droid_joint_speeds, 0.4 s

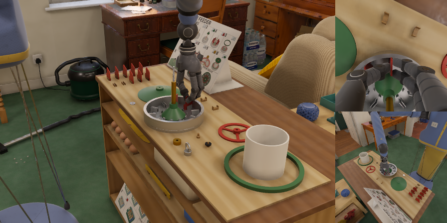R joints 97 37 -125 105 -61 -4 -133, 722 -239 74, 2 -4 -100, 32 -95 5, 0, tips 0 -11 176, 15 10 178, -15 11 178. Torso joints 788. Base. Camera 66 -1439 706, 38 81 -46, 90 -43 -1

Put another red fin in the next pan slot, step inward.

[0.02, 0.01, 0.01, 0.01, -0.02, 0.01, 0.00, 0.95, 0.000, -0.026, 0.006, 0.000, 0.024, 0.006, 0.000, 0.022, 0.004, 0.000, 0.000, 0.000, 0.000]
